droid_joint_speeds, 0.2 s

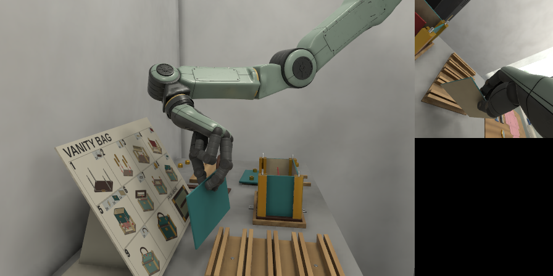R joints -44 46 45 48 -107 -134, 401 534 167, -13 40 -91, -99 1 14, 0, tips 20 47 148, 31 65 150, 8 65 149, -13 51 68. Torso joints 758. Base. Camera 122 1089 373, 44 -88 -18, -89 -45 -1

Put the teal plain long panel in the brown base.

[0.10, 0.02, 0.06, 0.09, 0.11, 0.70, 1.00, 0.000, 0.000, 0.000, 0.000, 0.000, 0.000, 0.000, 0.000, 0.000, 0.000, 0.000, 0.000, 0.000, 0.000, 0.000, 0.00]
